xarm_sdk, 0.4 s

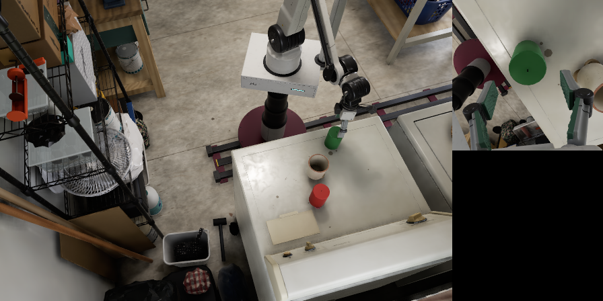R 405 289 1067, 1 0 -100, 99 13 1, 87. Base. Camera 1286 33 2375, -45 -13 -88, -21 98 -4
arm.set_servo_cartesian([405.1, 289.0, 1067.1, 179.5, -0.1, 97.5])
arm.set_gripper_position(587)
base.move(0.0, 0.0, 0.0)

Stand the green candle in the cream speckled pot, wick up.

arm.set_servo_cartesian([405.3, 289.7, 1038.0, 180.4, -0.1, 98.2])
arm.set_gripper_position(635)
base.move(-0.2, -0.1, 0.0)
